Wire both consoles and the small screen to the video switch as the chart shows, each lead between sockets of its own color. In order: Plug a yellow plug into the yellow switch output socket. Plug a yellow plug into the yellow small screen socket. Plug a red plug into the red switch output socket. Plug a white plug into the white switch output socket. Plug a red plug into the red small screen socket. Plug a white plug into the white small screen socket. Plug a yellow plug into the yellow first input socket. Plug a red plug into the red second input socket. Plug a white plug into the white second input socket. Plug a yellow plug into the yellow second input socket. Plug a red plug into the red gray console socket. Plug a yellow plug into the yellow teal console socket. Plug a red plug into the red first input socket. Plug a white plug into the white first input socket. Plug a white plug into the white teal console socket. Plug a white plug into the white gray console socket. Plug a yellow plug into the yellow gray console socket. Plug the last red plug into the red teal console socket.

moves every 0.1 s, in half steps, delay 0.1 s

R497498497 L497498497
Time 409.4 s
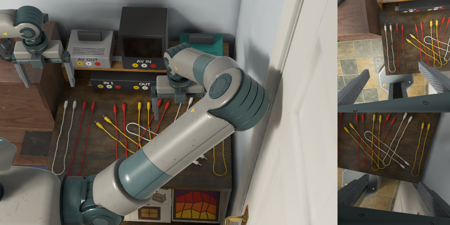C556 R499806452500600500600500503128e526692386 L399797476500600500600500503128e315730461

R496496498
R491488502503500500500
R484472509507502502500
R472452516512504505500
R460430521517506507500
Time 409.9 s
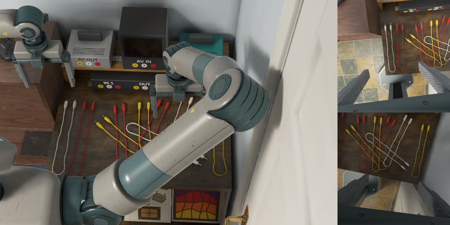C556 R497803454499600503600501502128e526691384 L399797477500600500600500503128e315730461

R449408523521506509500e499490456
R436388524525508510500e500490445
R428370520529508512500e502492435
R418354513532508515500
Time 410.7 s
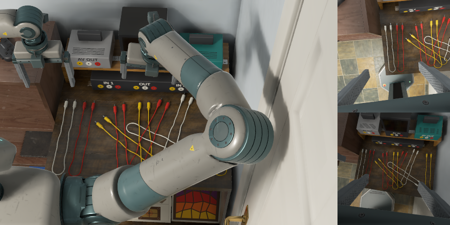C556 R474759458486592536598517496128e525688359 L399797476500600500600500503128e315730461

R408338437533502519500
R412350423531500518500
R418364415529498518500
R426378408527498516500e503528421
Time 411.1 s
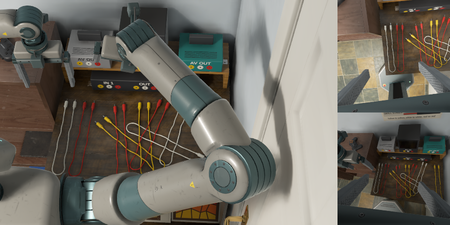C556 R461737448478583551597526498128e524689346 L399797476500600500600500503128e315730461

R433396407525498513500e503530431
R441414414520498511500e503528439
R452434423516496510500
R461450436512496508500
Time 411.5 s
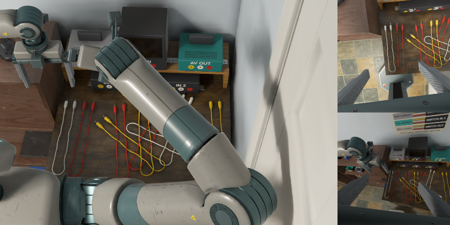C556 R451720434472573562594533503128e524694333 L399797476500600500600500503128e315730461

R471464451510496505500
R480478467505498503500
hold
hold
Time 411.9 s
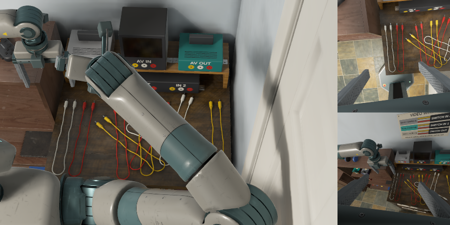C556 R446714426469569565593535507128e524697326 L399797476500600500600500503128e315730461

hold
R497498497
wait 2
R495496494
hold
R495496494
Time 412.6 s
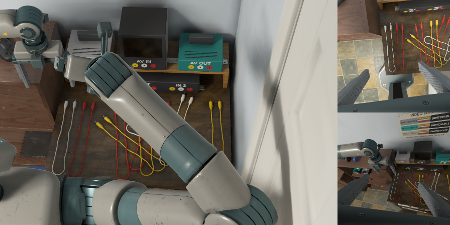C556 R446714426469569565593536507128e524697326 L399797476500600500600500503128e315730461

hold
hold
hold
B499500497
B498499486
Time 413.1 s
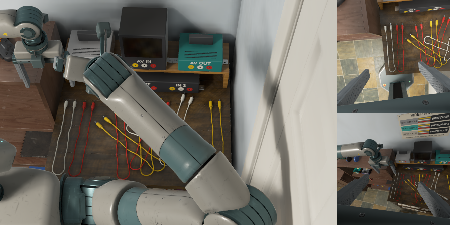C556 R446714425469569565593536507128e524697326 L399797476500600500600500503128e315730461

B495497470
B492495455
B490495443
B489494435
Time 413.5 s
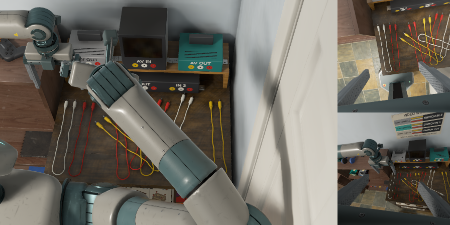C556 R455714418476569568593535497128e522697307 L413797473500600500600500492128e332730467

B488494431
B488494433
B490495439
B492496449
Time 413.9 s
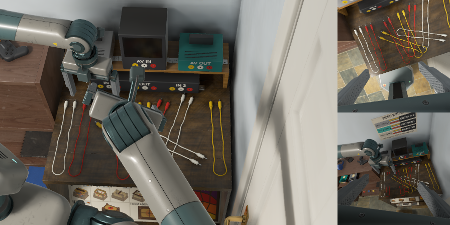C556 R471714398490569572591536479128e514697277 L441797461500600500596500473128e359730472

B494497463
B496498479
B499496489
B502490483
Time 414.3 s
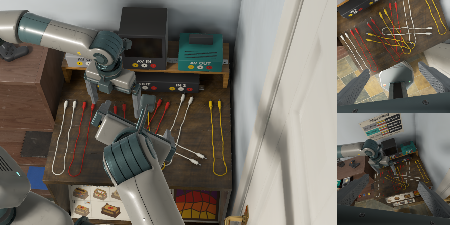C556 R476713388496569572589536470128e510697267 L452797454500600500593500464128e369730472

R499500498 B504480468
B506471452
B506464441
B506461434
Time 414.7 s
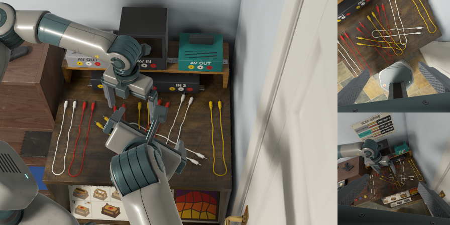C556 R486713381503569572586535462128e511697256 L469797448501600499590499456128e389730472

B506461434
R490496495502500499500 B506464440
B505471451
B503481466
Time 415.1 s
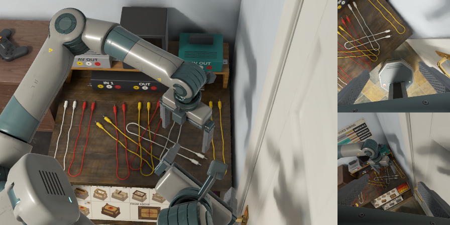C556 R512714357516569571577536447128e510697231 L507797426499600500580501439128e432730467

B501491483
hold
hold
hold
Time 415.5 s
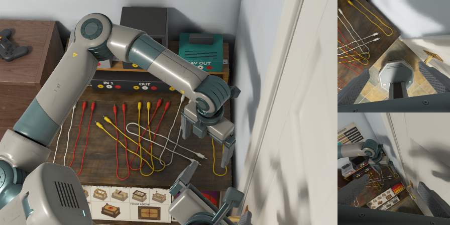C556 R517714349521569570573536442128e508697223 L517797418500600500576500435128e444730464

hold
R505500493
hold
hold
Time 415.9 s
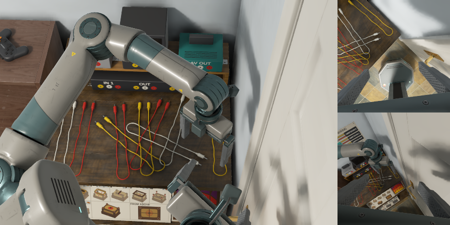C556 R518714349521569569573536442128e508697223 L517797418500600500576500435128e445730464

hold
hold
hold
hold
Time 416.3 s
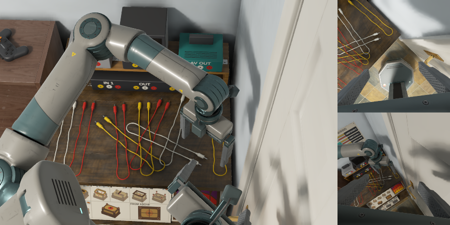C556 R517714349521569569574536442128e508697223 L517797419500600500576500435128e445730464

hold
L486510517502496499460
L473522539503492497460
L454542569505486496460
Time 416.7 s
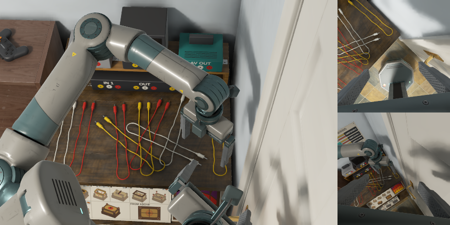C556 R518714349521569570573536442128e508697223 L516798420500600501576500435104e443731465

L443556590506480495460
L431568607506476495460
L427574614508474493469e402542555
L422578621509474495500e394540552
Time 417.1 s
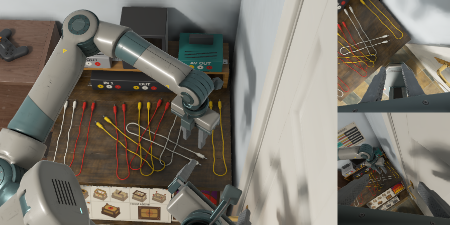C556 R517714349521569569574536442128e508697223 L509806432502600503582500443040e433735472

L422578621509474495500
L420578622510474496500
L420578622510472496500
L422578623510472496500
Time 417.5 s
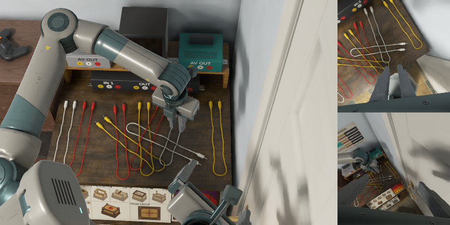C556 R517714349521569569574536442128e508697223 L495821455504599509591500458020e412745481

L422578623510472496500e408544522
L422580623510472496500
L422580623511472498500
L422578623511472498500
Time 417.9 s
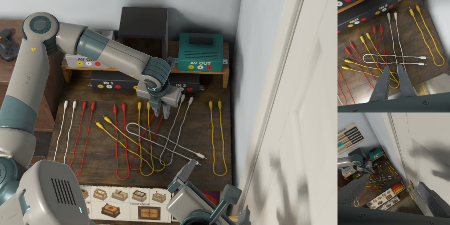C556 R517714349521569569574536442128e508697223 L482834476505599515596500473020e396752485

L423578622511474498500
L423578622511474498500
L423580619511474498500e448540501
L436582606511478498500
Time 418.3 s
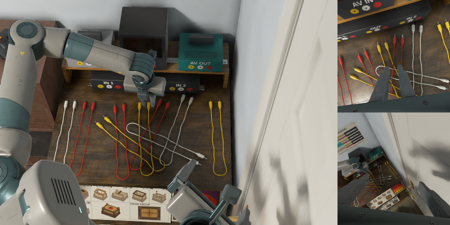C556 R517714349521569569574536442128e508697223 L471846494503598520599500486020e387759486

L450582589510482499500
L472572562
L486558539503494500500
L494536518
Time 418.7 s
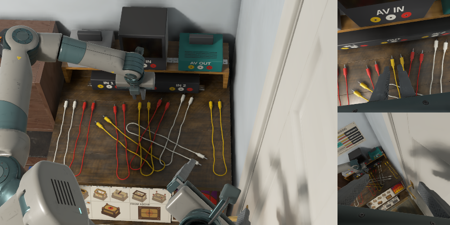C556 R517714350521569569574535442128e508698223 L462860510501597525600500497020e382765486

hold
L500504500
hold
hold
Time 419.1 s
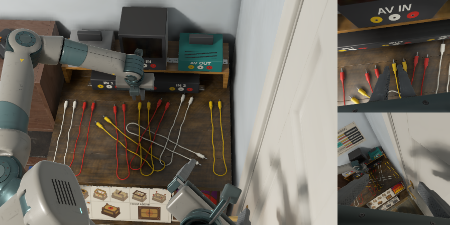C556 R517714350521569569574536442128e508698223 L462865512500597526600500498020e383768486

hold
hold
hold
L497496497
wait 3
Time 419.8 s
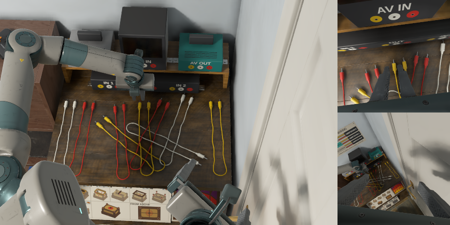C556 R517714349521569569574536442128e508698223 L462865512500597526600500498020e383768486

L500516497
L500536497
L500556497500502500500
L499564498
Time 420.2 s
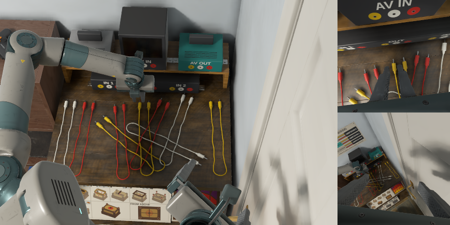C556 R517714349521569569574536442128e508698223 L462870512500597526600500498020e384770486

L500560500
L499550498
L499530498
hold
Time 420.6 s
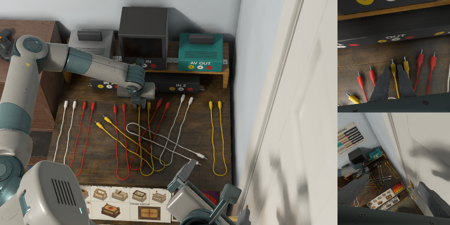C556 R517714350521569569574536442128e508698223 L462878512500597525600500497020e386775486

hold
hold
L500498497502500499480
hold
hold
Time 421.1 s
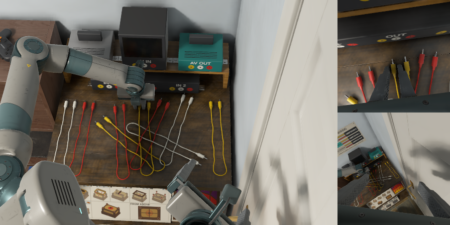C556 R517714349521569569574536442128e508698223 L462879512501597526600500497012e386776486

L499498498
hold
hold
hold
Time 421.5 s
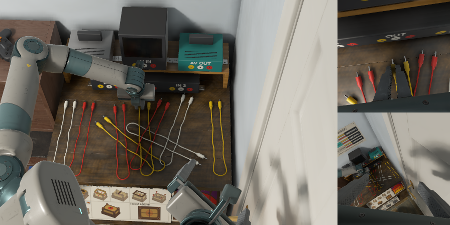C556 R517714349521569569574536442128e508698223 L462879512501596526600500497011e386776486

L497494497
L499478493
L496456490
L493438498
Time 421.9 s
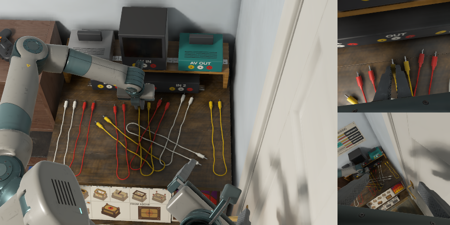C556 R517714350521569569574536442128e508698223 L462879512501596526600500497011e385775486

L484434512501502502500
L478464535
L475502556e492496499
L480526557
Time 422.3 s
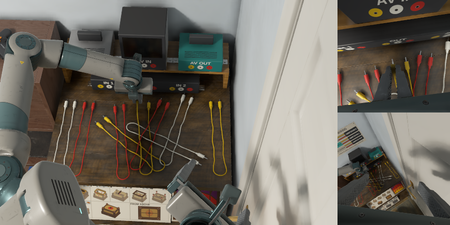C556 R517714349521569569574536442128e508698223 L460869513501596527600500496011e382771486

L489530549503502500500
L496518530
L499508517
L499500511502500499500
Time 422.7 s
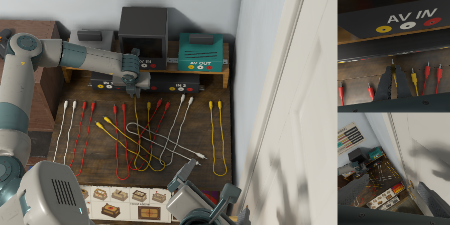C556 R517714350521569569574535442128e508698224 L458874522501596527600500496011e382772486

L499498511
L499498511
L501498513
hold
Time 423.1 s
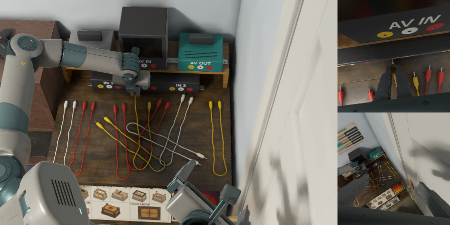C556 R517714349521569569574536442128e508698223 L458874524501596527600500496011e383773486

hold
hold
hold
L500498506
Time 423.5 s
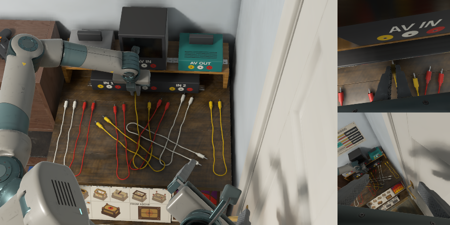C556 R517714349521569569574536442128e508698223 L458874525501596527600500496011e383773486

L501496513
L500496521
L500498527
L501498528
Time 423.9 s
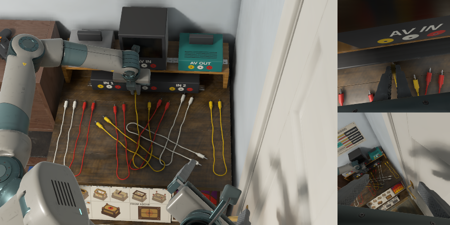C556 R517714349521569569574536442128e508698224 L458874526501597526600500496011e383773486

L500498527
L500498518
L500498506
L499498496
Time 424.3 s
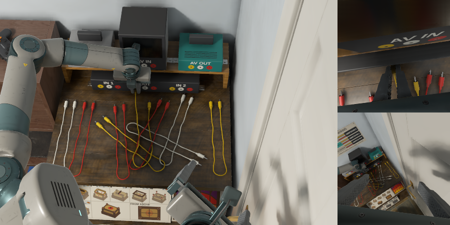C556 R517714349521569570574536442128e508698224 L458874527501597525600500496011e384774486

hold
L498498494
hold
L499496496
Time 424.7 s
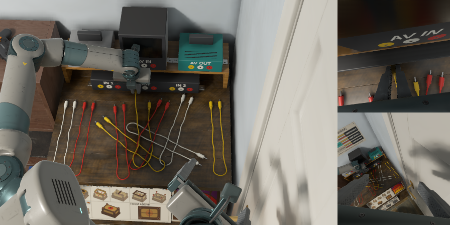C556 R517714350521569569574535442128e508698224 L458874527501596527600500496011e383773486

hold
hold
L500496497500500500510
L499496498500500500509
hold
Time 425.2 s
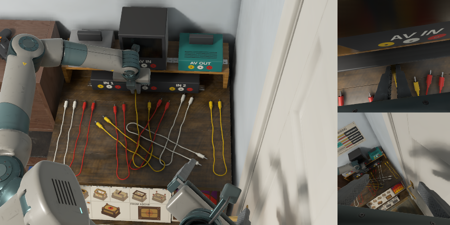C556 R517714350521569569574535442128e508698223 L458874527501596527600500496021e383773486

hold
hold
hold
hold
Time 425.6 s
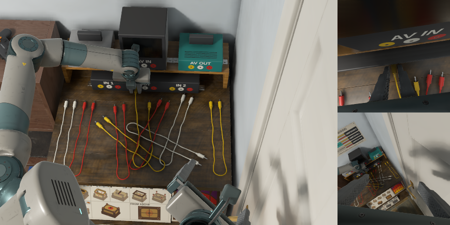C556 R517714349521569569574536442128e508698223 L458874527501596527600500496020e383773486

hold
L499480493
L499460487
L499436480
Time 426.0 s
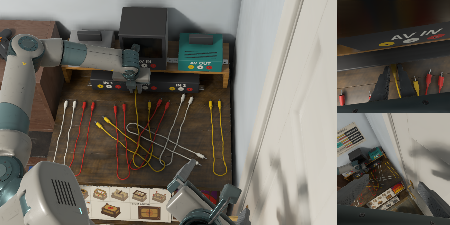C556 R517714350521569569574536442128e508698223 L458873527501596527600500496020e383773486

L499422474
L508412464497498500500
L523412453e508456501
L547436441496498501500e537466503
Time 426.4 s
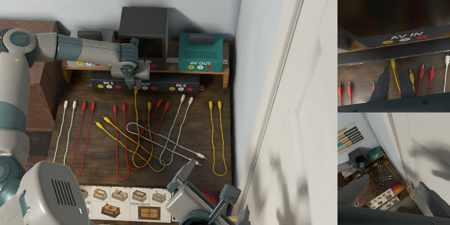C556 R517714349521569569574535442128e508698223 L458861522502596527600499496020e379768485

L567472437496498501500e561480503
L566516448496498501500
L550548470496498501500
L528554489
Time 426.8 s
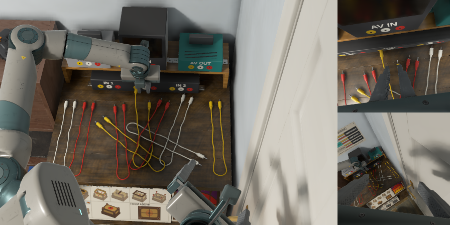C556 R517714349521569569574535442128e508699224 L468857513501597525600500497020e387764486

L511550501497500500500
L501530502
L498514501
hold
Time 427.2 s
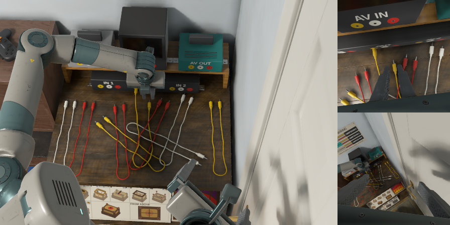C556 R517714350521569569574535442128e508699224 L471865513501597523600500497020e392768486

hold
hold
hold
L499516496503498500500
L499536493504496499500
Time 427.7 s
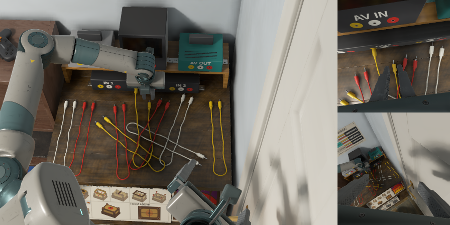C556 R517714349521569569574536442128e508699224 L471865513501597524600500497020e392768486

L499556493504496499500
L499564493503496500500
L499560496
L499550496503498500500
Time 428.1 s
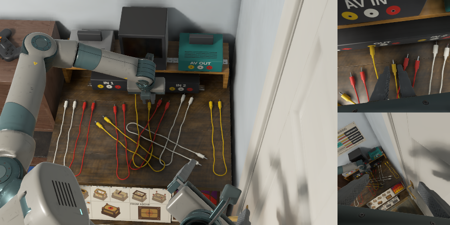C556 R517714349521569569574536442128e508699224 L471873513500597525600500500020e394773486

L499530498
hold
hold
hold
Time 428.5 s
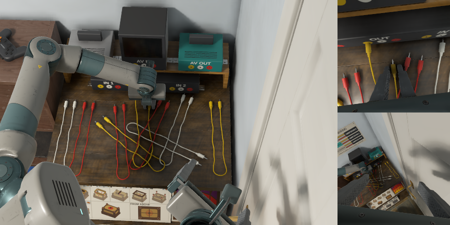C556 R517714349521569569574536442128e508699224 L471879512500596526600500500020e395776486

L499498498500500500480
hold
hold
hold
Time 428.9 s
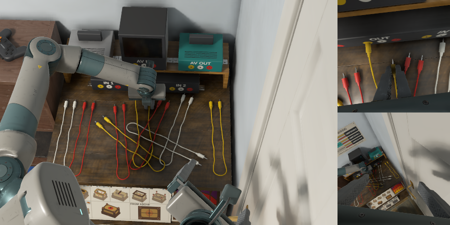C556 R517714349521569569574536442128e508699224 L471879512500596526600500500011e395776486

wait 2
L499476493
L498452486
L500420479500502500500
L497402476
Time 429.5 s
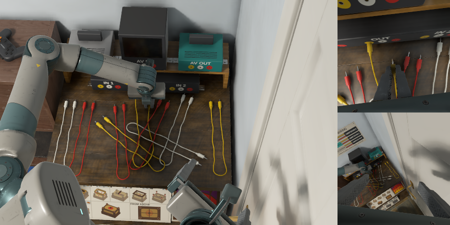C556 R517714350521569569574536442128e508699224 L471873511500596527600500500011e393773486

Re503498503 L488386484500504500500e472436501
L474384501
L455402536498504501500
L437430568498504501500
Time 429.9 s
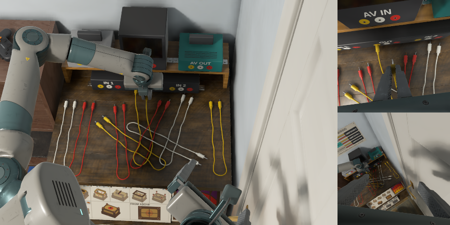C556 R517714349521569569574536442128e508699224 L468855511501596527600500498011e387763486

L436458588
L445474590500502500500
L465486578
L481490561
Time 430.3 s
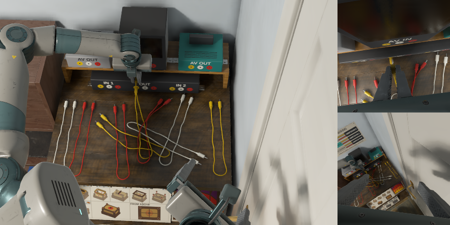C556 R517714350521569569574535442128e508699224 L459850523501597526600500497011e380762485

L492494539
L498496523
L499498514503502500500
L501498510
